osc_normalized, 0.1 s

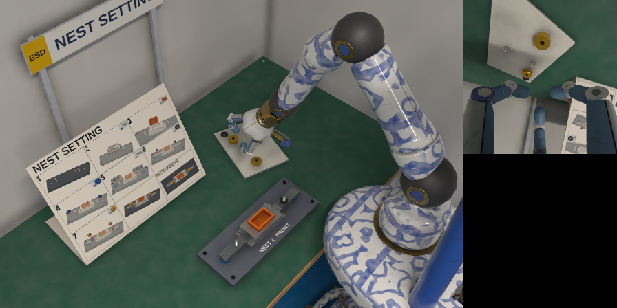R 572 7 108, 52 1 -85, 20 97 13, 35, tips 0 -26 133, 22 13 133, -22 12 133. Base. Camera -119 784 1214, 45 -48 -75, -73 -68 0

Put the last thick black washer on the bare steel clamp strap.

[0.113, -0.038, -0.024, 0.007, 0.101, -0.041, 0.51, 0.000, 0.000, 0.000, 0.000, 0.000, 0.000, 0.000, 0.000, 0.000, 0.000, 0.000, 0.000]
